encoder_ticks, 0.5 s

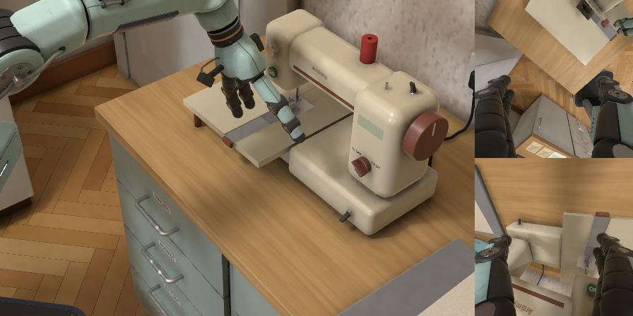R joints -40 66 5 49 -62 80 -102, 700 217 164, 39 -3 -92, -64 71 -29, 152, tips 0 -92 177, 15 90 178, -15 90 178. L joints 14 15 -6 72 -51 105 38, 525 516 321, 0 0 -100, 0 -100 0, 152, tips 0 92 177, 15 -91 178, -15 -91 178. Torso joints 412. Camera 838 -891 1081, -13 73 -67, 99 16 -1
1588,2800,2109,2601,1339,2956,885,152,0,-92,177,15,90,178,-15,90,178,2203,2214,1982,2867,1472,3244,2477,152,0,92,177,15,-91,178,-15,-91,178,412

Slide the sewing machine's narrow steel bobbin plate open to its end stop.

1594,2828,2107,2599,1338,2922,903,152,0,-92,177,15,90,178,-15,90,178,2202,2214,1982,2867,1472,3244,2477,152,0,92,177,15,-91,178,-15,-91,178,412
